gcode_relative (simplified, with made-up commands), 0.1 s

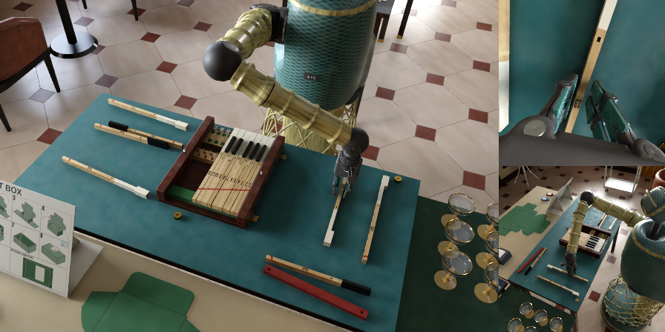R 546 200 828, 1 -1 -100, -7 -100 1, 26. Base. Camera 1642 158 2050, -66 -18 -73, -28 96 2

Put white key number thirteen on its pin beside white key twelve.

G91 G1 X0.3 Y-0.2 Z0.3 A0.0 B0.0 C0.0 S0.3
